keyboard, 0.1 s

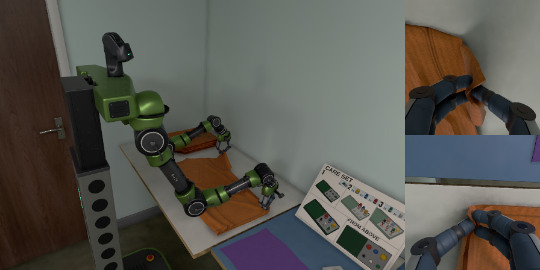R 348 885 1051, -2 100 -2, -78 -2 -63, 0, tips 0 -5 143, 12 8 144, -12 9 144. L 158 836 1525, 1 100 1, 99 -1 17, 0, tips 0 6 143, 12 -8 144, -12 -8 144. Base. Camera 919, 1 42 91, 100 -3 0

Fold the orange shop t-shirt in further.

R> d3 f2 w1 L> d9 f4 w6
